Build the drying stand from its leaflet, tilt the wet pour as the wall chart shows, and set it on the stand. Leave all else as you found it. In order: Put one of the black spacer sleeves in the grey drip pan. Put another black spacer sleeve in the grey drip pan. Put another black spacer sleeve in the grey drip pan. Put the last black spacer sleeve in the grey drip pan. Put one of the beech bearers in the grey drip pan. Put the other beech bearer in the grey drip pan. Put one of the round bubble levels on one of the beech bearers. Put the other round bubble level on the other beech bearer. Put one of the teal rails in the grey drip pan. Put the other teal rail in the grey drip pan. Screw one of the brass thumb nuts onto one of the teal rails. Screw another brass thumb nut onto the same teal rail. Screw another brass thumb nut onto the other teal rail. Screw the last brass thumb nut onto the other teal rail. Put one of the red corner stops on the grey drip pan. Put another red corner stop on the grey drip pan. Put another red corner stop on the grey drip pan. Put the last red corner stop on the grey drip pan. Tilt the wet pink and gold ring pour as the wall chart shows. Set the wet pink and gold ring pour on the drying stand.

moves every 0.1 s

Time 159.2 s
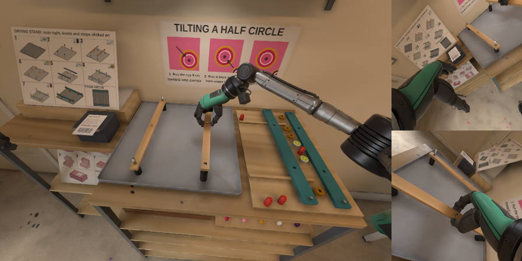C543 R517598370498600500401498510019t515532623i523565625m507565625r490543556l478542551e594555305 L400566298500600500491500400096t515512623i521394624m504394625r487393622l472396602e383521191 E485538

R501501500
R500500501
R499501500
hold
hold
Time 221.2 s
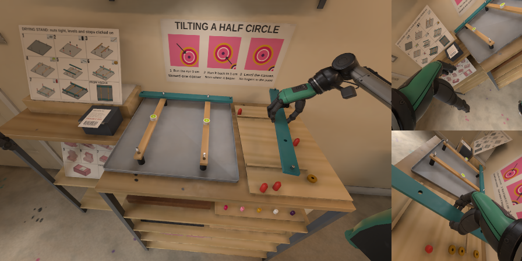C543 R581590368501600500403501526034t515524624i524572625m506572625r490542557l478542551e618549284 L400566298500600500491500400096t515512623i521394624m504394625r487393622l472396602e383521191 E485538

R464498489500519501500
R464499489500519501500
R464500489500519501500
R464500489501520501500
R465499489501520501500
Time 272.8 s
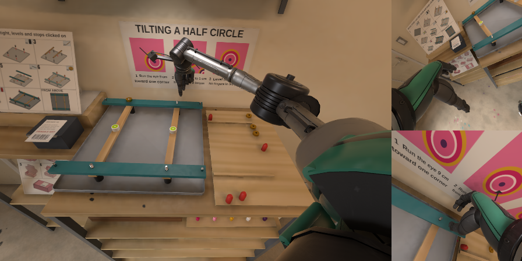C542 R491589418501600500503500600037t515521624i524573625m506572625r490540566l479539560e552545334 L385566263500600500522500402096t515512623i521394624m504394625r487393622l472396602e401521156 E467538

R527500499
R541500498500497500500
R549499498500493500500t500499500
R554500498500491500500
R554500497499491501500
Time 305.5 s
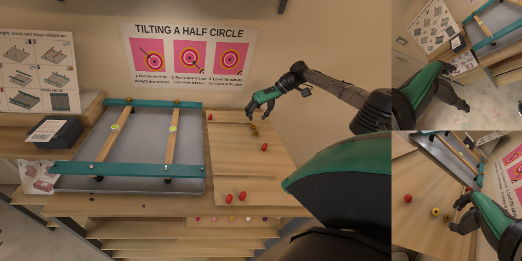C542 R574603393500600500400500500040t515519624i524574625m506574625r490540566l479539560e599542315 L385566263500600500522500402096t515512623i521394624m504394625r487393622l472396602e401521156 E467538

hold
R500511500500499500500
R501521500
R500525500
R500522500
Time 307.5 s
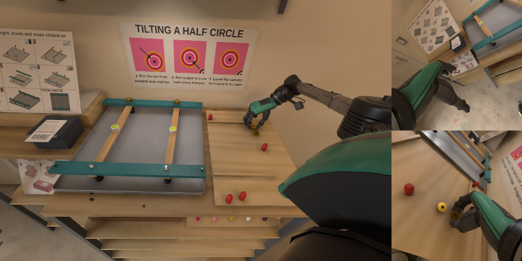C542 R575616393500600500400500499022t515528624i524566626m506566626r490540565l478539559e596547317 L385566263500600500522500402096t515512623i521394624m504394625r487393622l472396602e401521156 E467538

Rt501515495i499494498m500494497l501500497
Rr500500497l501500497
Rt501514496i499492498m500492497r500500497
Rm500491497r500500497l501500498
Rr500500497l500500498
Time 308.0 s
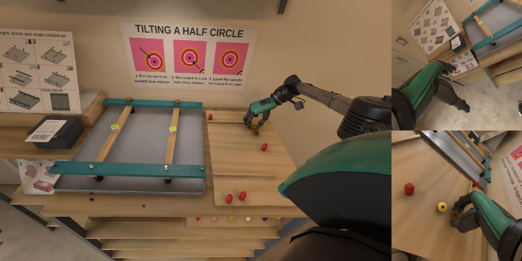C542 R575616393500600500400500499020t515530624i524565625m506565625r491540561l479539555e596547317 L385566263500600500522500402096t515512623i521394624m504394625r487393622l472396602e401521156 E467538

R500497500l500500498
R500486500m500493498r499500497l500500498
R500471500
R498457499r500501498l500501498
R495450497
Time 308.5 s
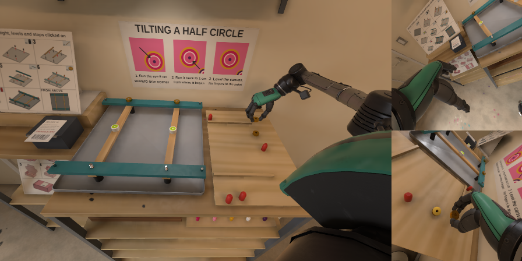C542 R574602393500600501400500499020t515530624i524565625m506565625r490540557l479540552e599543315 L385566263500600500522500402096t515512623i521394624m504394625r487393622l472396602e401521156 E467538

R481456490
R467468484m499492497r499502499l500501499
R456483479
R451493477
R449499475
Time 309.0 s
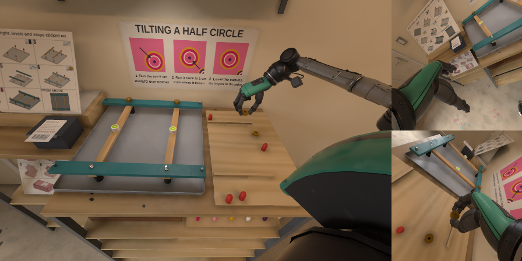C542 R554591384501600501400501499020t515530624i524565625m506565625r490542556l478541551e606537309 L385566263500600500522500402096t515512623i521394624m504394625r487393622l472396602e401521156 E467538

R448500475
R449500476
R449500476
R449500475
R449500475
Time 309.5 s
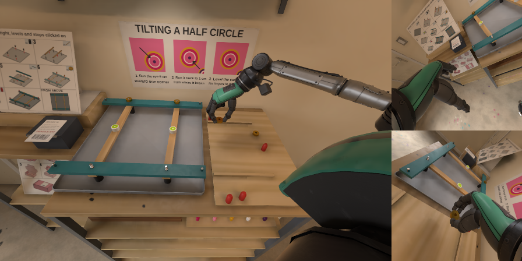C542 R528591371501600500400501499020t515530624i524565625m505565625r490542556l478541551e605537310 L385566263500600500522500402096t515512623i521394624m504394625r487393622l472396602e401521156 E467538

R449500476
R449499476e487506513
R449499476
R449499476
R449501475t500514496r500501500l500501500
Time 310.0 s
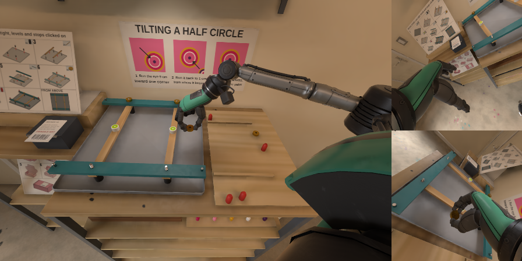C542 R501591358500600500400500499020t515530624i524565625m505565625r490542556l478541551e598542317 L385566263500600500522500402096t515512623i521394624m504394625r487393622l472396602e401521156 E467538

R449499475
R450499475
R450499476
R449500476
R449500475e461508516
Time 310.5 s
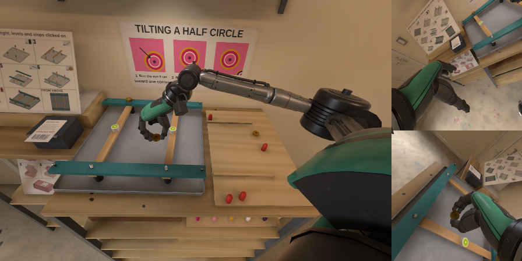C542 R476591346500600500400500499020t515530624i524565625m505565625r490543556l478542551e581549326 L385566263500600500522500402096t515512623i521394624m504394625r487393622l472396602e401521156 E467538

R449500475
R449499476500500501500
R450499476
R450499476
R452500477
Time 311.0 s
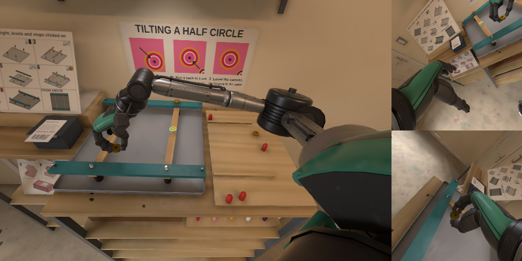C542 R450591333500600500400500499020t515530624i524565625m505565625r490543556l478542551e557552332 L385566263500600500522500402096t515512623i521394624m504394625r487393622l472396602e401521156 E467538

R456501478e458500501
R463502482
R471504486
R483509492
R493512497
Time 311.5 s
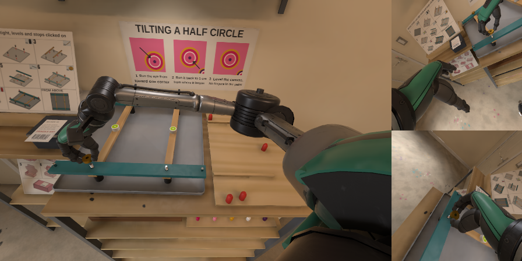C542 R432594325500600500400500499020t515530624i524565625m505565625r490543556l478542551e540553331 L385566263500600500522500402096t515512623i521394624m504394625r487393622l472396602e401521156 E467538

R499509499
hold
R500500500
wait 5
R501500500
hold
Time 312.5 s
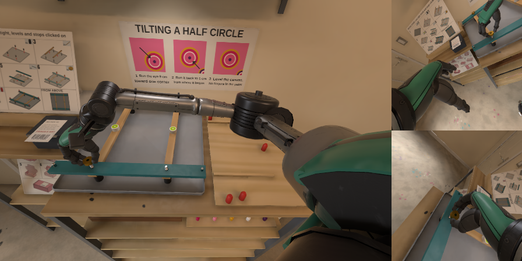C542 R432596325500600500400500499020t515530624i524565625m505565625r490543556l478542551e540555331 L385566263500600500522500402096t515512623i521394624m504394625r487393622l472396602e401521156 E467538

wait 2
R501501500
R501503499
R501504499
R500503500
hold
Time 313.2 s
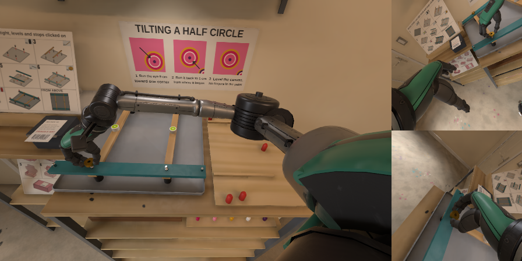C542 R432597324500600500400500499020t515530624i524565625m505565625r490543556l478542551e540555331 L385566263500600500522500402096t515512623i521394624m504394625r487393622l472396602e401521156 E467538

R499501499
hold
R500501499
R501501499
R502502499
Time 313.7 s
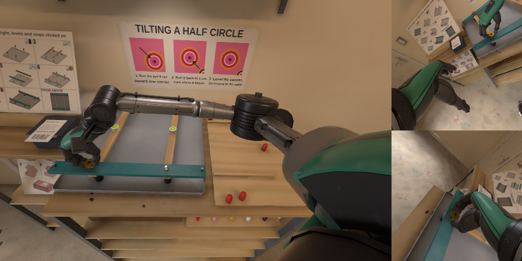C542 R432598324500600500400500499020t515530624i524565625m505565625r490543556l478542551e540556330 L385566263500600500522500402096t515512623i521394624m504394625r487393622l472396602e401521156 E467538

hold
R501501501
R501502501
hold
R500500500
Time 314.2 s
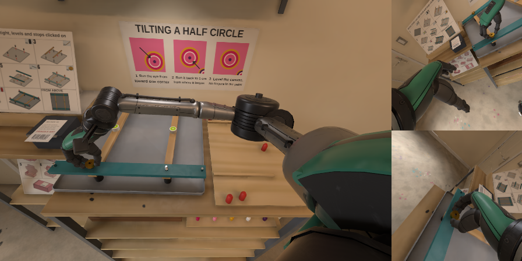C542 R432599324500600500400500499020t515530624i524565625m505565625r490543556l478542551e541556330 L385566263500600500522500402096t515512623i521394624m504394625r487393622l472396602e401521156 E467538

hold
hold
R500500499t500516495i498491497m501491496
R500501499t501521493i498488496m500488495
R500501499t501522493m500488495
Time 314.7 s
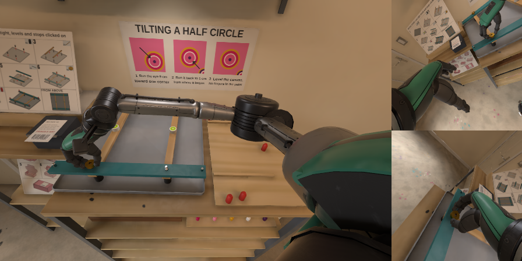C542 R432599324500600500400500499020t514530624i524564625m506565625r490543556l478542551e541556330 L385566263500600500522500402096t515512623i521394624m504394625r487393622l472396602e401521156 E467538

R500501499t501517495i499491498m500491497
R500500499t501506498i499497499m500497499
Rt500499500i500501500m500501500
Rt500499500i500502500m500501500
Rt500499500i500502500m500502500
Rt501499500i500502500
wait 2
R498500501
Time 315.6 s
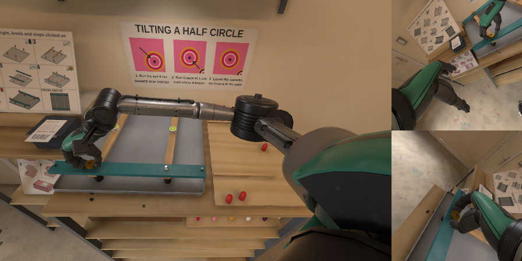C542 R432599324500600500400500499026t514527624i524567625m506568625r490543556l478542551e540556330 L385566263500600500522500402096t515512623i521394624m504394625r487393622l472396602e401521156 E467538

R492500509
R487499514
R489499504t499503499
R494499488
R498499476t501508499
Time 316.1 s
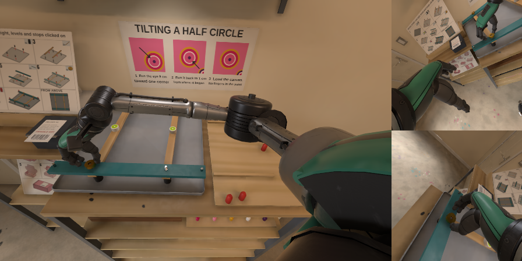C542 R428599327500600500400500499033t511520625i524567625m506568625r490543556l478542551e536556329 L385566263500600500522500402096t515512623i521394624m504394625r487393622l472396602e401521156 E467538

R501499471t505511499
R510499476t509515499
R519500490t506513498
R517500510t501500500r500498503l501498502
R508500526t499495501r500499503l500499503
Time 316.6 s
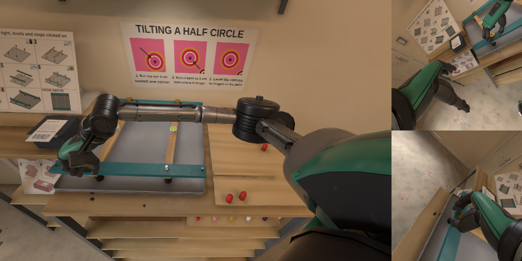C542 R434599319500600501400500499021t516532623i524567625m506568625r490542557l478542551e542557330 L385566263500600500522500402096t515512623i521394624m504394625r487393622l472396602e401521157 E467538

R501500535t499494501i500501500r500498506l501498505
R499500536m500494498r500499505e499493502
R490500519m500494498r500499504l501499504
R481500499i498494499m500499500l500500502
R483500484i499498500r500500502
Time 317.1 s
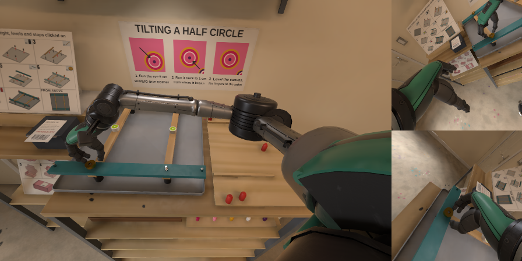C542 R429600329500600500400500499027t515526624i524568625m506567625r490540564l479539558e538556330 L384566263500600500522500402096t515512623i521394624m504394625r487393622l472396602e401521156 E467538

R492499479l500500501
R499499473i500501500m500501500
R503500469t508505500
R511500476t511510500
R519500491
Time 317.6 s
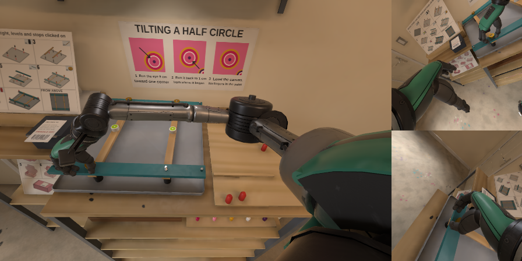C542 R430599318500600501400500499029t515525624i523568625m506568625r490540565l478539559e538557330 L385566263500600500522500402096t515512623i521394624m504394625r487393622l472396602e401521156 E467538

R516500510t500501500r500500501l500500501
R507500526
R502500535t498499500
R499500536m499495499l501500500
R490500519m500494499e488495500
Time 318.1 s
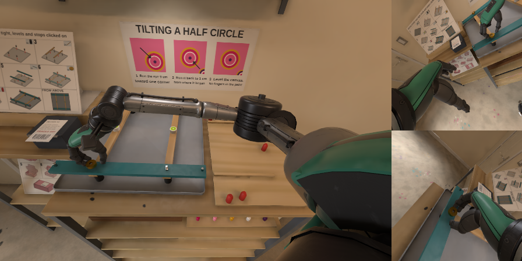C542 R434599329500600500400500499031t515526624i524573626m506569625r490540566l478539560e543557331 L385567263500600500522500402096t515512623i521394624m504394625r487393622l472396602e401521156 E467538

R480500498i499494500m500498500
R483499484i500498500m501500500
R493499479m500501500
R499499474
R502500470t508505500i500501500
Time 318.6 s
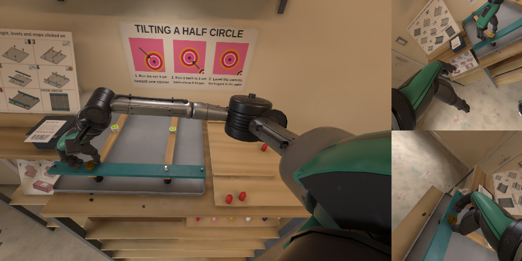C542 R428600323500600500400500499036t507517625i523567625m506568625r490540566l479539559e537556329 L385566263500600500522500402096t515512623i521394624m504394625r487393622l472396602e401521156 E467538

R511500476t510510499
R520500490t505508499
R517500510t500502500
R507500526t499499500
R501500534t498498500
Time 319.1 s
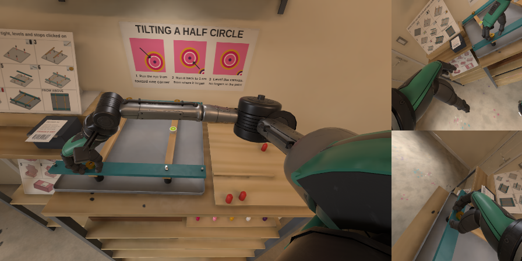C542 R434599322499600500400499499030t516526624i523568625m507574626r490540566l479539559e542557331 L385566263500600500522500402096t515512623i521394624m504394625r487393622l472396602e401521156 E467538

R499500536m499494499
R489500520m499494498e488495500
R480500499i499494499m500499499e479496498
R483500483i500498500
R493499478
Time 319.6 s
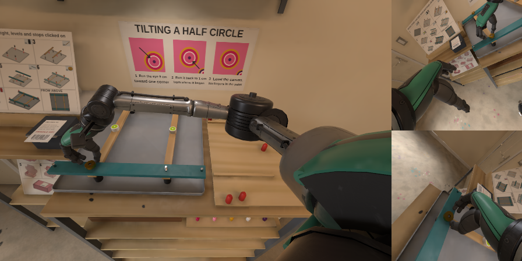C542 R428600328500600500400500499030t512523624i523568625m506568625r490540566l479539559e537555330 L385566263500600500522500402096t515512623i521394624m504394625r487393622l472396602e401521156 E467538

R499499474t503502500m500500501
R503500470t508506501i500501500
R511500476t510511500
R519500491
R516500510t500501500
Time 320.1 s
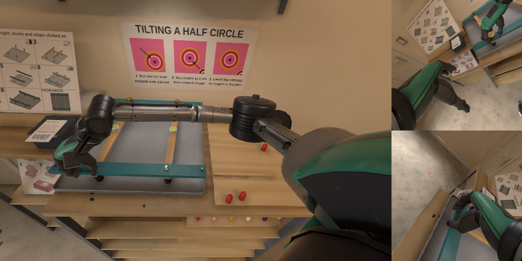C542 R432600318500600501400500499027t517527624i523569625m506568626r490540566l479539559e541557331 L385567263500600500522500402096t515512623i521394624m504394625r487393622l472396602e401521157 E467538

R508500526
R502500534
R499500536t499499500m499495498
R489500519m499494498
R480500499i499494499m500499500e479496498
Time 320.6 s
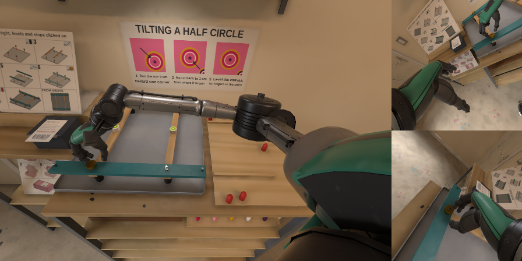C542 R433600331500600500400500499029t515526625i524571626m506569625r490540566l479539559e541556331 L385567263500600500522500402096t515512623i521394624m504394625r487393622l472396602e401521156 E467538

R483500484
R493499479i500499500
R499500473
R501500470t508505499
R499499478t510511499
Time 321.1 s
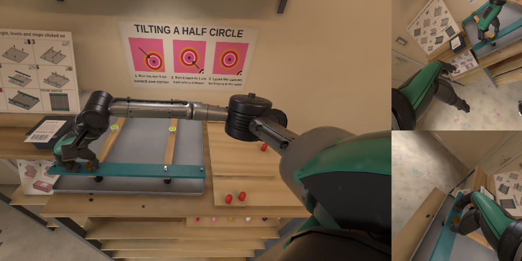C542 R428600321500600500400500499036t509517625i524568625m506568626r490540566l479539559e536556329 L385566263500600500522500402096t515512623i521394624m504394625r487393622l472396602e401521156 E467538

Rt505508499
Rt500501500
hold
hold
hold
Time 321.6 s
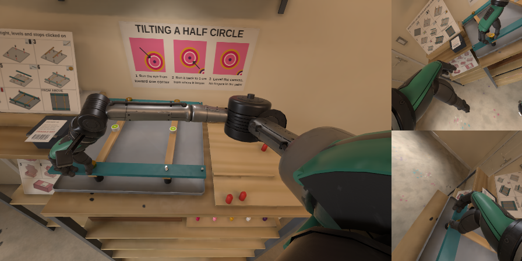C542 R428600318500600500400500499027t516526624i524568625m506568626r490540566l479539559e536556329 L385566263500600500522500402096t515512623i521394624m504394625r487393622l472396602e401521156 E467538

R512500497
R522500498
R518500511
R507500525
R500500534
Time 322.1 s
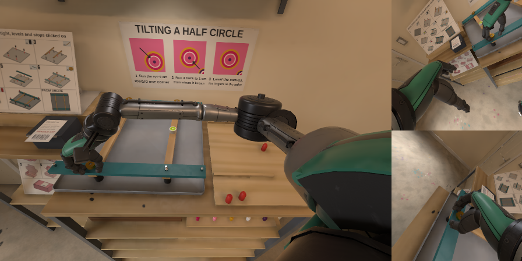C542 R434599322499600500400499499030t516526624i524568625m508574627r490540566l479539559e542556331 L385566263500600500522500402096t515512623i521394624m504394625r487393622l472396602e401521157 E467538

R498501536m498494498
R490501520m499493497
R481500499m500499499
R483499484e483497498
R492499478m500501501
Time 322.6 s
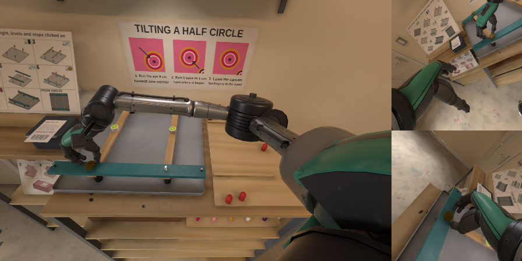C542 R428600328500600500400500499029t513524624i524568625m506568625r490540566l479539559e537555330 L385566263500600500522500402096t515512623i521394624m504394625r487393622l472396602e401521156 E467538

R499499473
R502500470t508505500
R511500477t510511500
R519500491t504506500
R516500510t500501500
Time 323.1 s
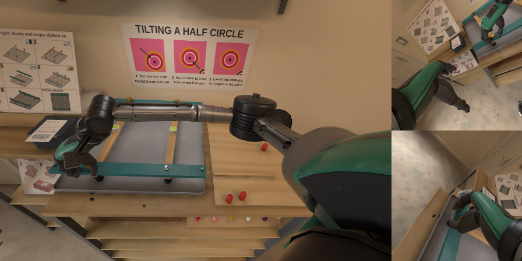C542 R432600318500600501400500499027t517527624i524568625m506568625r490540566l479539559e541556331 L385567263500600500522500402096t515512623i521394624m504394625r487393622l472396602e401521157 E467538

R507500526t498499500
R502500534
R499501536
R490501519m500494498
R481500498i499494499m500499500
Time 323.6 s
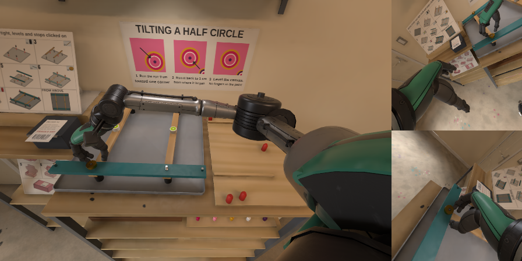C542 R432600330500600500400500499028t515526624i524569626m506568625r490540566l479539559e541556330 L385566263500600500522500402096t515512623i521394624m504394625r487393622l472396602e401521156 E467538

R483499484i500499500
R492499479e493497499
R499499474
R502499470t508505500
R511500476t510510500
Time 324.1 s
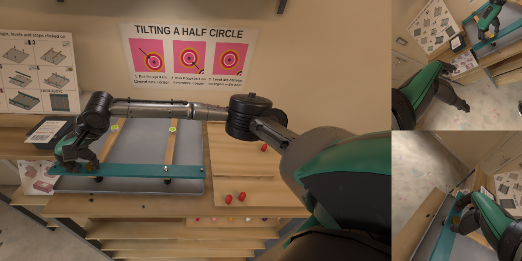C542 R428600320500600500400500499033t513520625i524568626m506568626r490540566l479539559e536556330 L384567263500600500522500402096t515512623i521394624m504394625r487393622l472396602e401521156 E467538

R519500490t505507499
R516500510t500501500
R507500526
R502500535
R499501536t499499500m499495498
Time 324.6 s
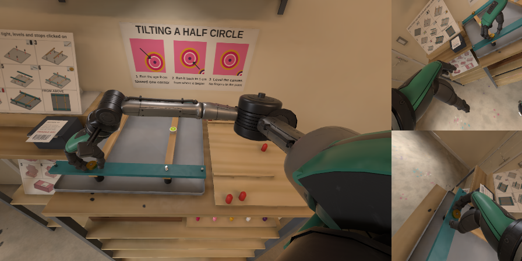C542 R434600324499600500400499499031t516526625i524568626m507574627r490540566l479539559e542556331 L384567263500600500522500402096t515512623i521394624m504394625r487393622l472396602e401521157 E467538

R490501519m499494498
R481500498i499494499m500499500
R483499484i500499500
R492499478
R499499473e499499501
